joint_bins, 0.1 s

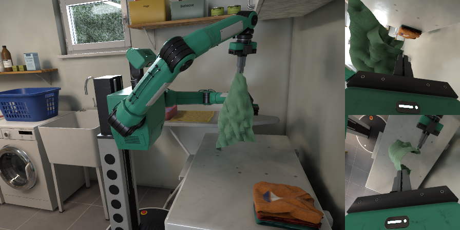R joints 135 17 -105 66 -41 104 -71, 572 -58 449, -9 14 -99, 83 55 0, 2. L joints 78 45 -75 97 138 -44 -53, 623 51 191, 5 -95 -30, 99 8 -9, 2. Torso joints 556. Base. Camera 535 -1165 551, -24 93 -26, 97 24 -6

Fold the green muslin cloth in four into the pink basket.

127 127 128 125 126 130 121 0 134 132 120 137 123 136 143 0 128 128 128 128
